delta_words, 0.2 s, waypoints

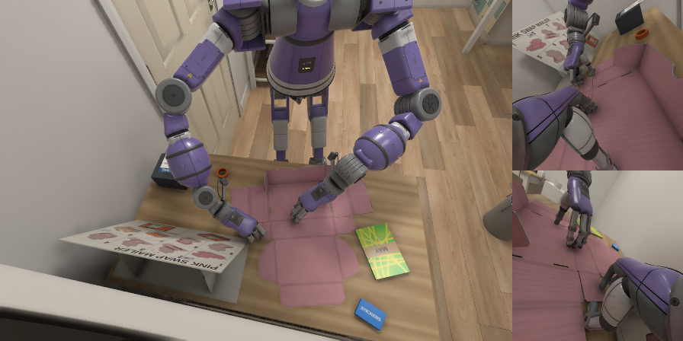R -93 828 273, 17 98 -9, 85 -19 -50, 17, tips 23 26 106, 17 73 108, 6 44 74, -10 40 66. L 99 812 345, -1 100 -2, 93 2 38, 96, tips 15 12 123, 21 -104 125, 5 -104 125, -13 -107 122. Base. Camera 828, -8 84 53, 100 10 0

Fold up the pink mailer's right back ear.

R right 11 down 2 tipaway 0 open 3t499497501i499500500m500500500r500500500 L right 3 down 18 away 5 tipaway 3 tipright 3t500499500i500498499m500495502r500500500 B500500500
